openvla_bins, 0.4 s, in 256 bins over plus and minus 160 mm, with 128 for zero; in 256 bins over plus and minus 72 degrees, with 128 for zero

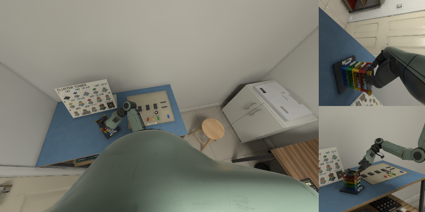R -390 135 841, -66 11 74, -42 77 -48, 12, tips 19 34 148, 22 76 150, 8 54 76, -14 52 67. Base. Camera 941, 0 -53 -85

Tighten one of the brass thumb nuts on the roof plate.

128 128 128 128 128 128 12 128 132 128 127 126 128 127 127 139 128 126 138 128 128 128
